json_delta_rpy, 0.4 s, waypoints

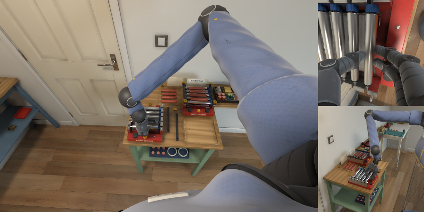R 598 -96 83, 27 -12 -96, -89 36 -29, 16, tips 0 -23 176, 15 15 178, -15 15 178. Base. Head -19 51. Camera 130 -29 867, 59 -20 -78, -33 -94 0

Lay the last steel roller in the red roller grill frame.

{"arm": {"position": {"x": 0.2, "y": -0.3, "z": 0.0}, "rotation": {"roll": 0.2, "pitch": -0.7, "yaw": 0.0}, "grip": 0.13, "thumb": {"thumb_x": 0.0, "thumb_y": -2.3, "thumb_z": 0.0}, "index": {"index_x": 0.0, "index_y": 2.4, "index_z": 0.1}, "middle": {"middle_x": 0.0, "middle_y": 2.5, "middle_z": 0.1}}, "base": {"forward": 0.1, "left": 0.0, "turn_left": 0.0}}
